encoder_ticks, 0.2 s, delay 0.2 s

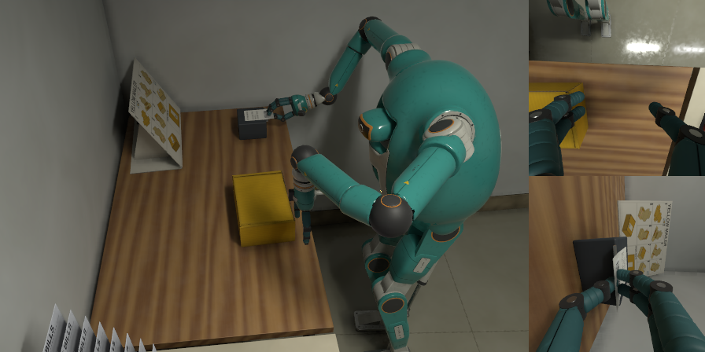R joints 9 89 -58 101 -77 -44 162, 424 -516 79, 97 3 -25, 25 0 97, 0, tips 0 -6 145, 12 7 146, -12 7 147. L joints 73 71 -65 120 87 -86 -25, 389 230 166, 0 0 -100, -1 100 0, 90, tips 0 54 146, 12 -53 146, -12 -53 147. Torso joints 483. Base. Camera 548 1348 1238, -4 -78 -62, -100 7 -3
2148,3065,1391,3203,1178,1544,3896,0,0,-6,145,12,7,146,-12,7,147,2878,2852,1313,3408,3041,1069,1767,90,0,54,146,12,-53,146,-12,-53,147,483,0,0,2048

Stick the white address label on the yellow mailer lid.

2119,3138,1401,3271,1202,1520,3900,0,0,4,139,12,-3,142,-12,-3,142,2878,2851,1313,3407,3041,1069,1766,90,0,54,146,12,-53,147,-12,-53,147,483,0,0,2048
